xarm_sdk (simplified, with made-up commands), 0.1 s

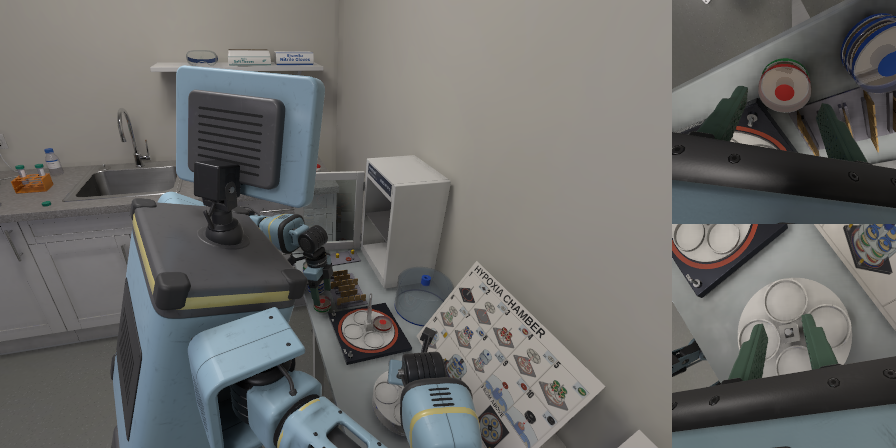R 394 -238 115, 36 45 -81, 76 -65 -2, 37. L 403 186 59, 9 -13 -99, 82 57 0, 74. Base. Camera -72 -628 850, 47 74 -49, 85 -53 2
right.set_servo_cartesian([394.1, -238.2, 114.9, -178.6, -35.4, 48.8])
right.set_gripper_position(290)
left.set_servo_cartesian([403.1, 186.5, 58.8, -179.9, 9.1, 124.9])
left.set_gripper_position(571)
base.move(0.0, 0.0, 0.0)

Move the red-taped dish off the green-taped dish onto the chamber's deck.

right.set_servo_cartesian([394.0, -238.3, 114.7, -178.6, -35.4, 48.8])
left.set_servo_cartesian([403.1, 186.5, 56.8, -179.9, 9.1, 124.9])
